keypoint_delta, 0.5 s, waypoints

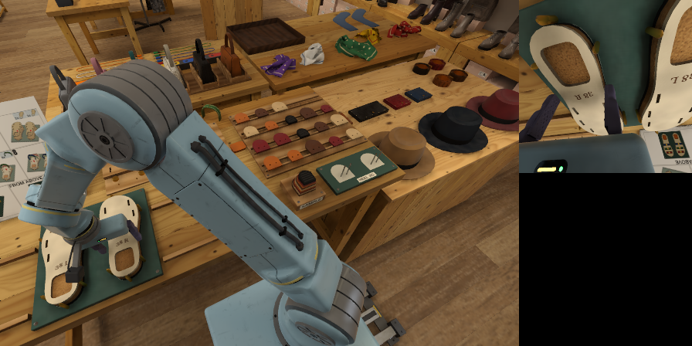R -378 583 249, 0 100 0, -91 0 -41, 72. Base. Camera 626, 0 77 64, 100 0 0

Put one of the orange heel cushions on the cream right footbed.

R540480549469502500520498491 B500500500
